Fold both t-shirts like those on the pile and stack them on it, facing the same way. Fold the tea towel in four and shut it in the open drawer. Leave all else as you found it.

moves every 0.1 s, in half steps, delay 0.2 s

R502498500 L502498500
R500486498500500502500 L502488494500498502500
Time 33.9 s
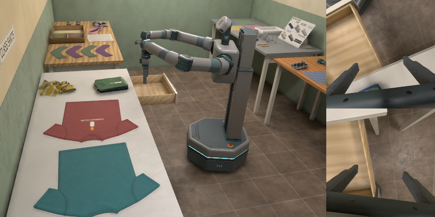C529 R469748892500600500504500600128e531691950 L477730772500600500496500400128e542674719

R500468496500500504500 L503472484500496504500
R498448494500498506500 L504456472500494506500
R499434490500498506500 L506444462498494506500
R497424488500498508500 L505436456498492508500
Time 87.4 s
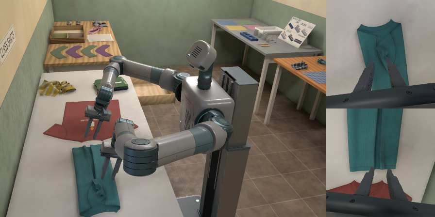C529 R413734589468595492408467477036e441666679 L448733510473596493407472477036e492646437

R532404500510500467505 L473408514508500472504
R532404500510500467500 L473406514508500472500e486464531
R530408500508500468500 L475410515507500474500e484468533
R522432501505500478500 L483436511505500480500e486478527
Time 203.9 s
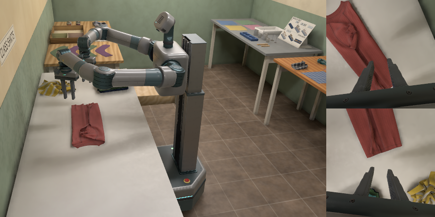C529 R380716723500600500402500520038e395653807 L369715657500600499401501515039e434655603

R536518500500532500500 L481514547502536502500
R536518502500532498500e500504502 L481514547500536502500
R534518502500532498500e500502502 L481514547500538502500
R534520500500532498500 L481518547500536502500
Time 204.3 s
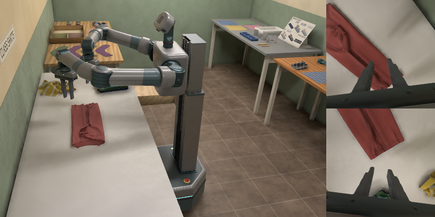C529 R386720723499600500408499539038e395654807 L365718665500600500407500536039e430656610

R524526493500534500500 L487524547500536500500
R517532487498534502500 L493532548502534500500
R509536482498534502500 L497538548502534498500
R505536480498534502500 L499540550502534498500
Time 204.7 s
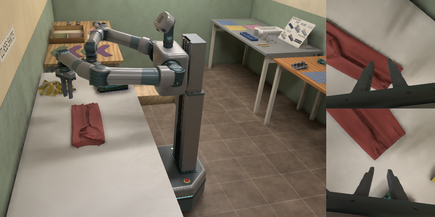C529 R391724723500600500418500557038e395654808 L362722674500600500418500557039e426658617

R503534480498534502500 L501540550502534498500
R503536478498534502500 L501540550502534498500
R505536478498534502500 L501540548502534500500
R505536478500534504500 L501542548502534500500
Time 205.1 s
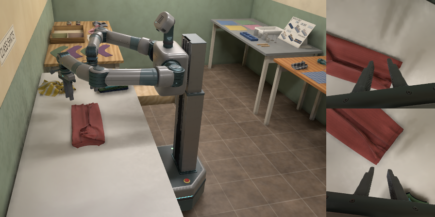C529 R391730720499600499431500573038e394658805 L361729683502600501431501572039e423663624

R505536480500534504500 L499540548502534498500
R505536478498534502500 L501540550502536498500
R505536478498534502500e493516480 L499542550502534498500e485524549
R503536480498534502500e493518480 L499540548502534500500
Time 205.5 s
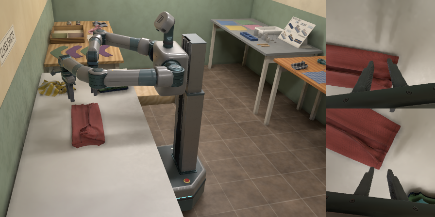C529 R392736717497600499445499583038e392661802 L361735690503600501444500583039e421668630

R503536480498534504500 L499540548502534500500
R503534480498532502500 L501538546502532498500
R503524484498522502500 L502528532500524498500
R502512492
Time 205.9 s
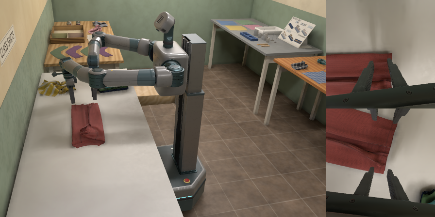C529 R392743713496600499465500594038e391664798 L360743699504600502464500593039e419671638

hold
hold
hold
hold
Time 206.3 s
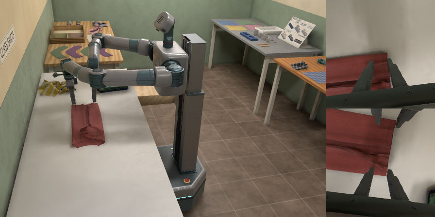C529 R392746712495600498472500596038e391666797 L360746702505600501472501596039e419673643

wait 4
R506508498502500500500 L504508496500500502500
R508520498502502498500 L504520496500500504500
R510532499502502496500 L506532494
R510538499 L506536494500500504500
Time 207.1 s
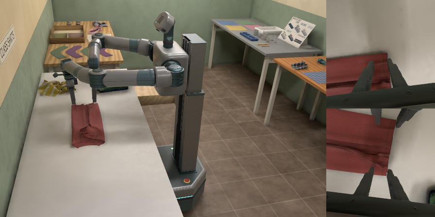C529 R392746712495600498471500596038e391666797 L360746702505600501472500596039e419674643

R510536499502500496500 L506536494500500504500
R510532497 L504530496500500506500
R508520496 L504520496
L504510496
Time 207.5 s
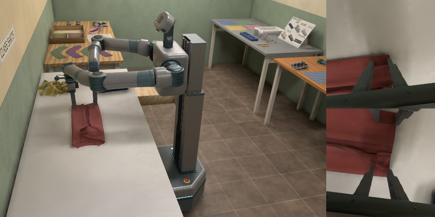C529 R394752712497600500472500596038e390670796 L361752702503600501472500596039e419677641

hold
hold
hold
hold
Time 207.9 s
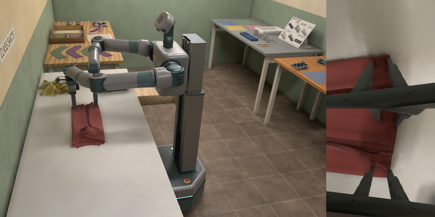C529 R395755712498600500472499596038e390672795 L361755701501600501472500596039e419679640

R502500500 L502500498
R502502500 L502502498
R502504500 L502506500
R502506498 L502506500
R502506498 L502506500
R502506498 L502508498
hold
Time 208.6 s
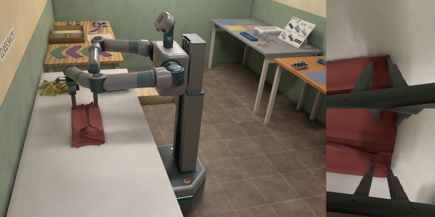C529 R394755712498600500472499596038e390672795 L361756701501600501472500596039e419679640

L502504498
hold
R502502500500500500495 L504504498500500500494
R502504498
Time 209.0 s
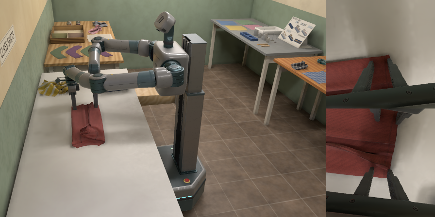C529 R394756712498600500472499596038e390673795 L361756701501600501472500596039e419680640

R502504496500500500495 L504504496500500500496
R502502496 L504504494
R502502496500500498496 L504504494500500498496
R502502494 L504506492
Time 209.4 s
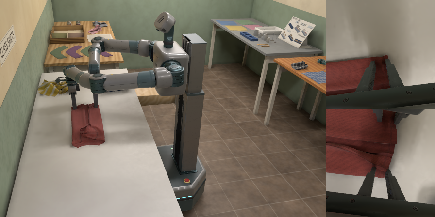C529 R395756712498600500472499596029e390673795 L361756701501600501472499596029e419680640

R504504494500500500495 L504506492500500500495
R504504494 L504504492
R504502494500500500496 L504504492500500500496
R504502494
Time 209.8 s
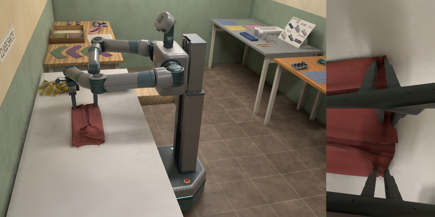C529 R395756711498600500472500596020e390673794 L361756701501600501472499596020e420680639

R502504494500500500496 L502506492498500498495
R502504494
R502504494500500500496 L504504492498500500496
L504504492
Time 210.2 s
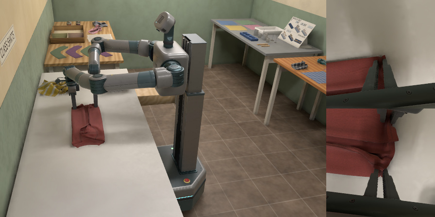C529 R395756710498600500472500596013e390673793 L361756700501600501472499596013e420680638

R504502494500500498497 L504506492500500500497
R504504494 L504506492
R504504492 L504506492
L504504492
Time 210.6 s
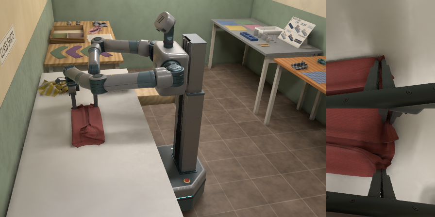C529 R395756709498600500472500596003e390673793 L362756699501600501472500596007e420680638

R504504492 L504504492
L502506492
R502502496
hold
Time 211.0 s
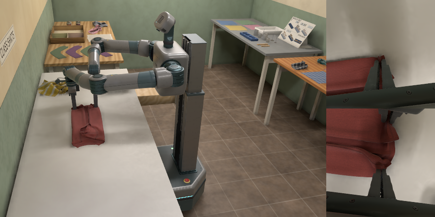C529 R395756709498600500472500596003e390673792 L362756698501600501472499596007e420680637

L502504496
R502504498
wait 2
R504486492 L505488490
R507470484500498502500 L507472484
R507456478 L507458478500498498500
R509448478 L507450478
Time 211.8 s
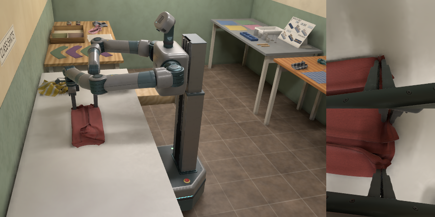C529 R395756708498600500472500596003e390673791 L362755698501600501472500596007e420680636

R509446480500500502500 L507448478500500498500
R509446478 L507448478500500498500
R512448471502500502500 L510448471502500498500
R512448461504500504500 L512446463504500498500
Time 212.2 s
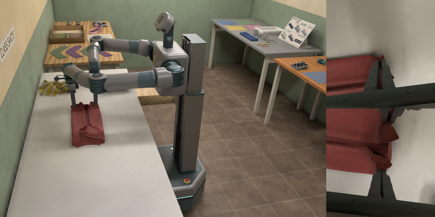C529 R396748705497600500472500596003e389669789 L363748695502600501471500596007e421676633

R515448455506500504500 L513448457506502500500
R515448453508502504500 L515446453506502500500
R515448453508502502500e497478454 L515448455508502500500e517474449
R515448453508502502500e504458432 L515446455508502500500
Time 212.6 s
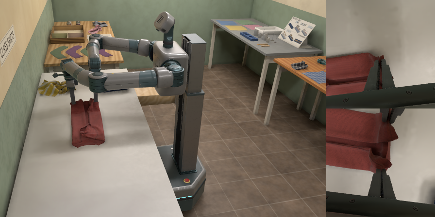C529 R398741701496600501472498596003e389663782 L364741690503600502471499596007e422672627

R515448453 L515448455508500500500
R515446451506500504500 L515446455508500500500
R517448453506502504500 L515448455508500500500
R515452457508502504500 L512450459506502500500
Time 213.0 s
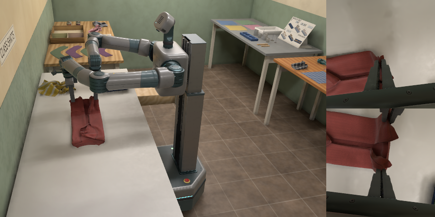C529 R400732693494600505473494596003e389657771 L366733683503600506473495596007e425667617

R512464469 L510464471
L507480484
hold
hold
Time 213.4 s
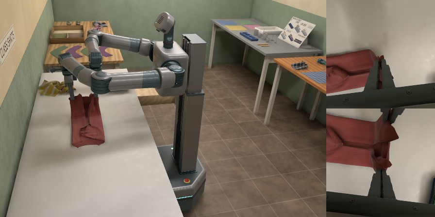C529 R402723684492599509474489596003e391650761 L368723674502599511473490596007e429664610

hold
hold
hold
hold
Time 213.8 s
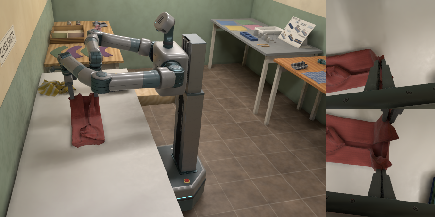C529 R402723684492599509474489596003e391650760 L368723674502599511473490596007e429664609

R500500502 L502498502502500500500
hold
hold
R500498502 L502498502
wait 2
B500503500
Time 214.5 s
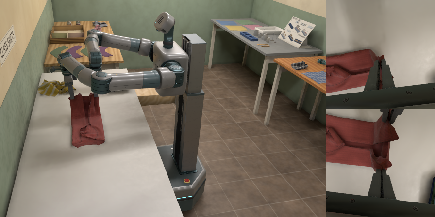C529 R402723684492599509474489596003e391650760 L368723674502599512473489596007e429664609

B500514500
B499529499
B499542499
R507498488 L505498488 B499552500
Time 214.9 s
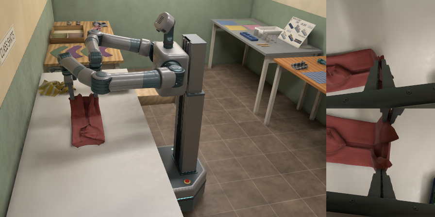C529 R403723682492599509474490596003e392650758 L369723672503599511473490596007e430664607

B498558500
B498559499
B499555499
B499548499
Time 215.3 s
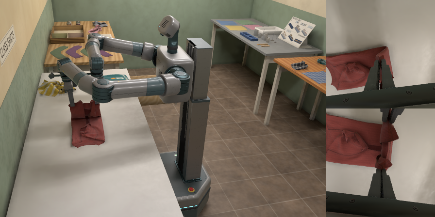C529 R409723658492599509474489596003e397650738 L375723648502599512473489596007e436664587

B499537499
B499523500
L502498508498500500500
hold
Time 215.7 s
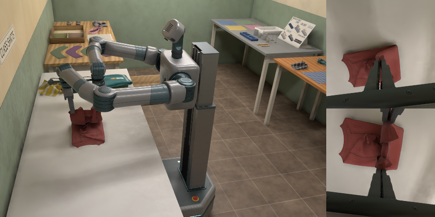C529 R414723639492599510474488596003e403650718 L380723630502599512474489596007e441664567

hold
hold
hold
hold
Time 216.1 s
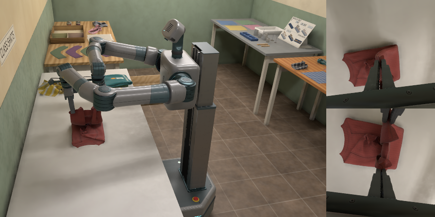C529 R414723640492599509474489596003e404650717 L380723631502599511474490596007e441664566

hold
hold
L502498502
R502502496502500500500 L504502496502500500500
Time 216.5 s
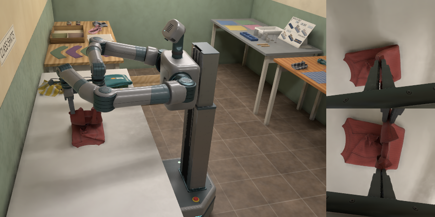C529 R415723639492599509474489596003e404650716 L380723630502599511473490596007e441664565

R507516482506500502500 L507516482506500502500
R512532469512502503500 L510532469512500503500
R514542459516502505500 L512542459516502505500
R515546455516502505500 L513544455518502505500
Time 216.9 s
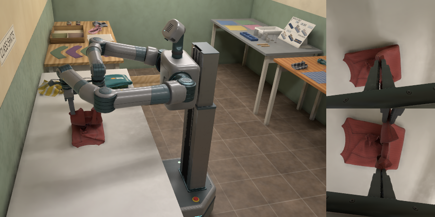C529 R415724638492599511474487596003e404650714 L381724629502599513474488596007e442665564

R515546455516502505500 L515546455518502505500
R515546457516502505500 L513544457518500505500
R515546457516502505500 L513544457518500505500
R515546457516500505500 L513544457518500505500
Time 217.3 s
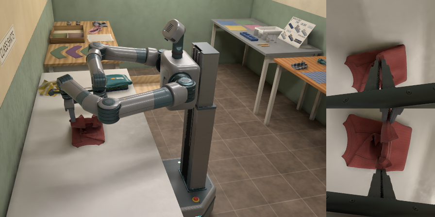C529 R417732630490597521476477594003e406654701 L383732621500597523475478594007e448672553

R514544459516500505500 L512544459518500505500
R512542461518500507500 L512542463518500505500
R512540465518500507500 L512540465518500505500e540538460
R512540465516500505500 L514540465518500505500
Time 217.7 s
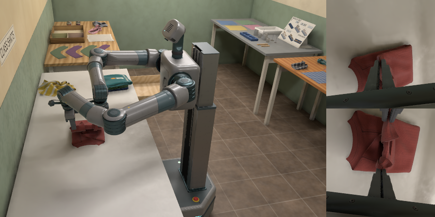C529 R419740623487595530477468592003e411659686 L384740614497594533476468591007e455681544

R512538465516500505500 L512538465518500505500
R512534467514500505500 L512536469516500503500
R509522478510500505500 L507524478
R505510490
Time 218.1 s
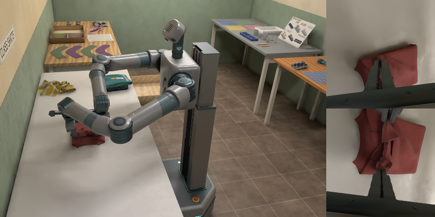C529 R421747617485591540478458588003e417664673 L386747607494591542477458588007e463687537

hold
hold
hold
hold
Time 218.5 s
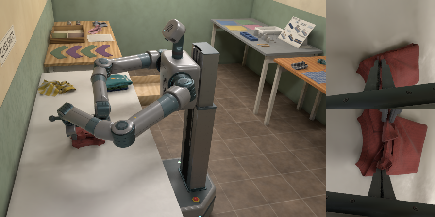C529 R421749614484589543479455587003e420667667 L387749605494589545477455586007e466690535

R504498500498500498506 L502498498498500500500
R504498498496500498511 L502496498496500500507
R504498498494500498500 L502496498494500500500
R506496496494500498506 L504496498494500500506
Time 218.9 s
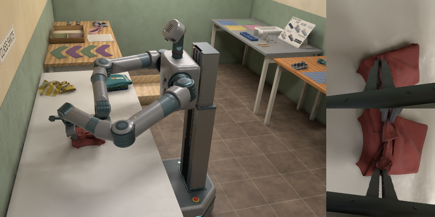C529 R422749614484589542479455587014e420667667 L387749605494589545477455586007e466690534

R506496496494500498500 L504496496494498500500
R506496494494500498500 L504496494494498500500
R507496488488500497500 L507496486488500497500
R509498480482500497500e491494514 L507496478482500495500
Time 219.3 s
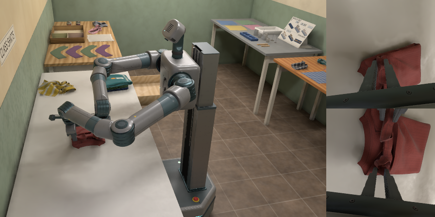C529 R422749613485591539478458588020e420667668 L387749604494591542476458588020e465689535

R510496473478500495500 L508496472478500495500
R510496471478500495503 L510496469476500495503
R510496469476498495500 L512496467476502495500
R510496467476498495500 L510494469476502495500
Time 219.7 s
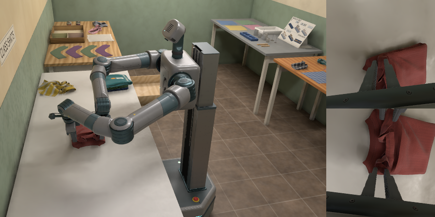C529 R423749610487594531478467592020e418666670 L388749600496594533475467591020e464686535

R510496467476500493500 L510494469476502495500
R510490473476500493507 L510490473476500495507
R502468492476500495500 L505466490476500495500
R495440514476500495505 L499440512476500493505e456448542
